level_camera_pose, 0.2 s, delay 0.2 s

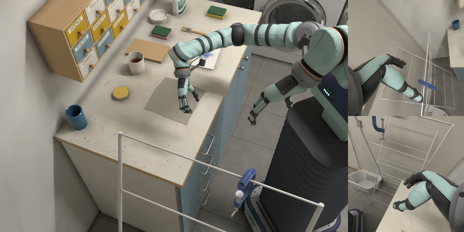R 16 1089 854, 44 86 -27, -48 -3 -88, 52, tips 13 7 105, 18 71 105, 3 71 105. L 191 675 502, 0 100 0, 93 0 36, 81, tips 13 10 103, 18 -89 104, 3 -89 105. Camera 1290, -4 80 59, 100 5 0
R504772464544586473452497412052t500500500i500500500m500500500 L548669376500600500593500536081t500500500i500500500m500500500

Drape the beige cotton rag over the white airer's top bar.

R501783486525595484454497411052i500501500
